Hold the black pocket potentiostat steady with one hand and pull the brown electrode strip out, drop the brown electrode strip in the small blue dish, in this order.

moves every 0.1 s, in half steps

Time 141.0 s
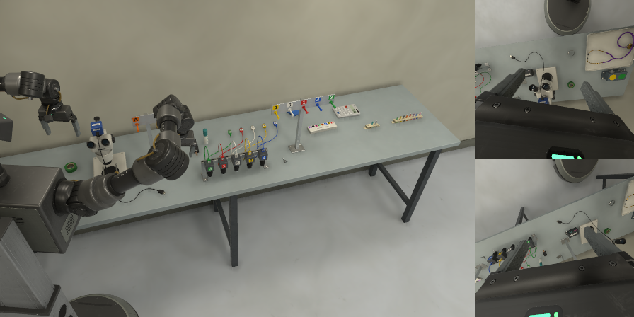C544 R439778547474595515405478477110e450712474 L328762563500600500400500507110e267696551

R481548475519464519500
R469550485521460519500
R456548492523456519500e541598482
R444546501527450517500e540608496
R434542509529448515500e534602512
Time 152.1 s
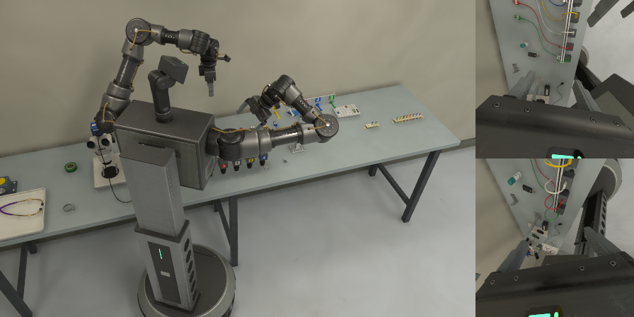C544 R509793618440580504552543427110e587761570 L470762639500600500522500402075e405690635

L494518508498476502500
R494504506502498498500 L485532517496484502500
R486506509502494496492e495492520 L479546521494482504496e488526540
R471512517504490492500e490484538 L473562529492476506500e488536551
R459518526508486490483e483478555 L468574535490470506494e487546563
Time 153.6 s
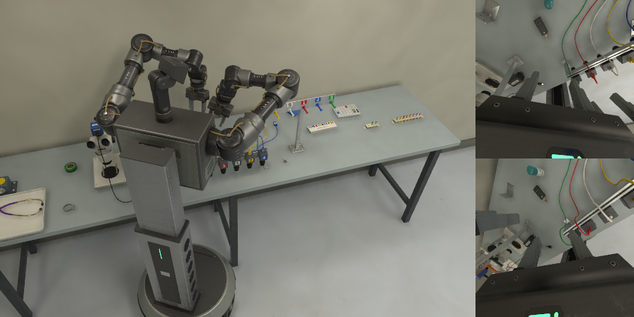C544 R470812643469595507591531473055e551742623 L449816663496596472588491454060e392730673

R432534545517474481500 L472582533490466506500
R436538541517474481490 L474580533490466506495
R440544537517474481500e398486543 L475584529490464508500
R446550536517476483496e400486534 L479586527490464508500
R452558534515480485500 L481592523492468506500
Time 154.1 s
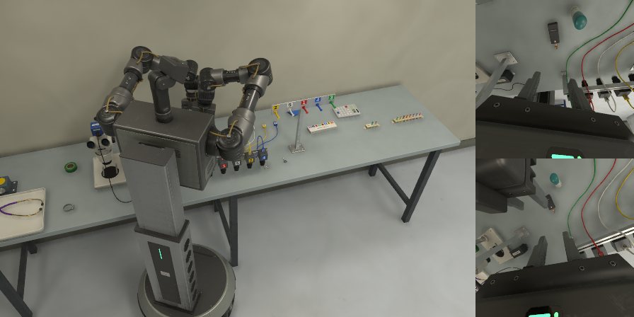C544 R454823654484598515599516500032e523738637 L442839671501592461599494486055e387750680

R455568530511482486500 L483594521492470506500
R461582526508486490500 L487600517492470506500
R469590521508490492500 L491596514492472506500
R479596513506492494500 L496584508494476504500
R486600509506492494500 L498570504496480504500
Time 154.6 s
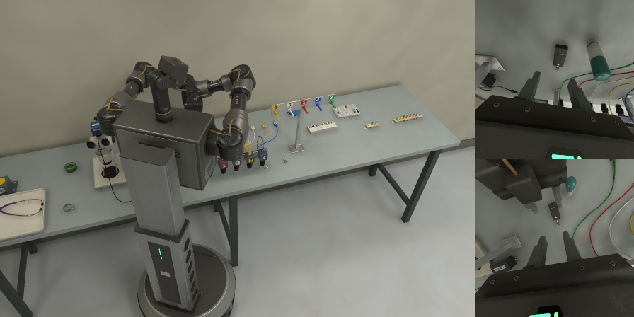C544 R444845660491597521599506513032e506753644 L439864676507589455599499513055e386771681

R490596506506492496500 L498544502498486502500
R490594504504492496500e472566507 L498526500498490502500
R492580504504494496500 L500512500
R494564504504496496500 L500506500
R496542502502496498500
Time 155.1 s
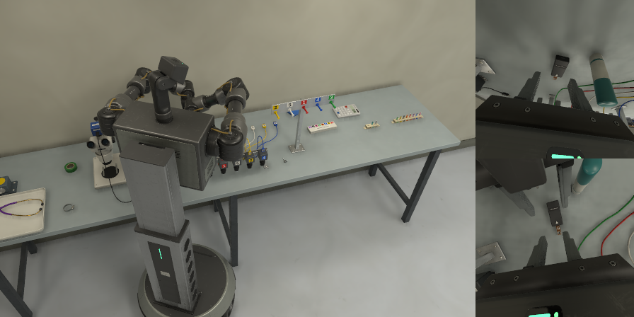C544 R442868662494597525598501519032e498769645 L439871676509588454598500520055e386777681

R498524500
R500512500
R500506498
R500502500
hold
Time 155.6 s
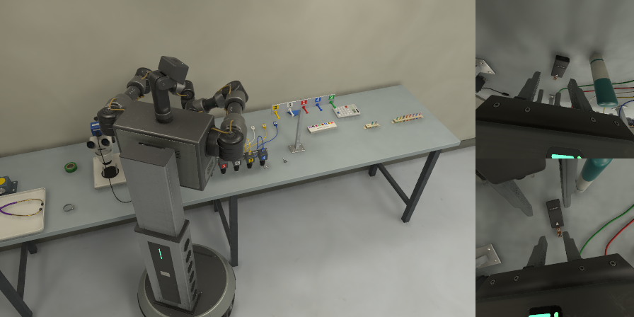C544 R442872662494597525598501520032e498772645 L439871676509588454598500520055e386777681

hold
R500500498
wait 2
R500510500502500498503 L502510500
R502520500502500498504 L502520502
R502528500 L502528500500502500500
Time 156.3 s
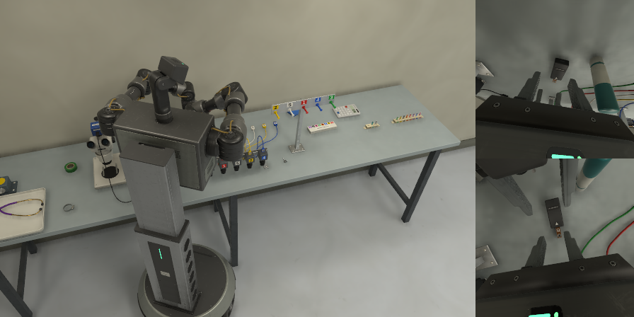C544 R442875662495597526598500520036e497774645 L439874676509588454598500520055e387778680

R502532502 L502532502
R500534500 L502532500
R500530500 L500530500
R498524498 L500526500
R500518498e502520496 L500520500
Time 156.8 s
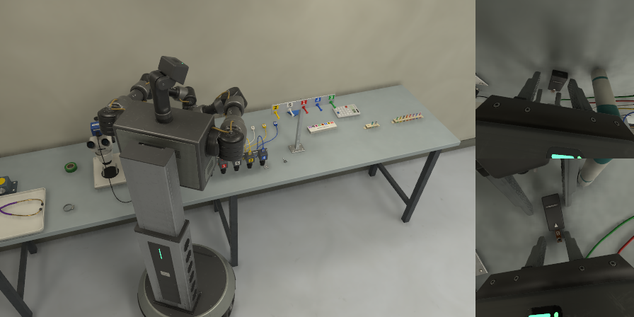C544 R442882662495597526598500520036e496780644 L439882676509588454598500519055e390784679

R502512500e504518496 L500512500
hold
hold
L500500500500500500470
hold
